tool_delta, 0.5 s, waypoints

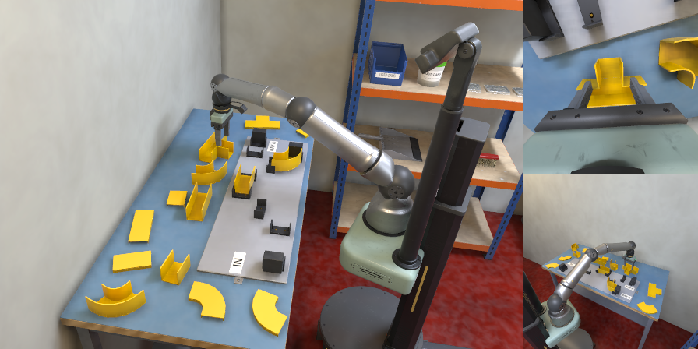R -126 902 1523, 0 100 0, -32 0 -95, 70. Base. Camera 980, 2 58 82, 100 -3 0

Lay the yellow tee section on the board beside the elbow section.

R501498545500500500500 B500500500
